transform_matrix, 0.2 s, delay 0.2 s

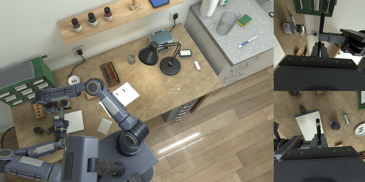R 517 133 159, 0 1 -100, 87 -50 -1, 10. L 495 105 153, 87 -50 0, 1 0 100, 9. Base. Camera -122 -101 1416, 32 -20 -92, -57 -82 -2
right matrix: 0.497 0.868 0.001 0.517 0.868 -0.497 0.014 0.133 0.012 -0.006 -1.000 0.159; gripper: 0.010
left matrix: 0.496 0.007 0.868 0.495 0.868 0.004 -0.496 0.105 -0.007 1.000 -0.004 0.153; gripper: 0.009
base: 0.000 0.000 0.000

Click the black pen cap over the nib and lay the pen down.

right matrix: 0.498 0.867 -0.005 0.513 0.867 -0.498 -0.005 0.126 -0.007 -0.002 -1.000 0.159; gripper: 0.000
left matrix: 0.496 0.008 0.868 0.495 0.868 0.004 -0.496 0.105 -0.007 1.000 -0.005 0.153; gripper: 0.000
